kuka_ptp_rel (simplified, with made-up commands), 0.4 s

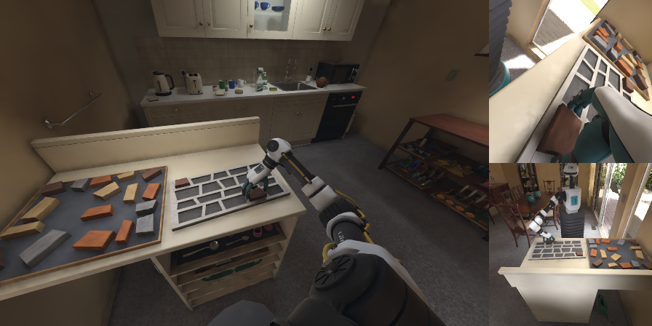R joints 22 53 91 89 -97 -66, 432 -412 917, 0 1 -100, 25 97 1, 77, tips 15 1 124, 24 92 126, 7 93 126, -10 41 61, -22 39 56. Torso joints 348. Base. Head -38 36. Camera 78 -59 1463, 62 -49 -61, -61 -79 2

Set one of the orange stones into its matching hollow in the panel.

PTP_REL {A1 3.55, A2 0.52, A3 1.84, A4 0.46, A5 -1.55, A6 5.93}
GRIP(96.0)
SET_thumb({thumb_x 1.1, thumb_y -12.3, thumb_z -1.0})
SET_index({index_x 0.1, index_y 13.2, index_z -1.0})
SET_middle({middle_x -1.0, middle_y 12.2, middle_z -1.0})
SET_ring({ring_x 0.0, ring_y -1.2, ring_z 0.2})
SET_little({little_x 0.7, little_y -0.1, little_z 1.6})
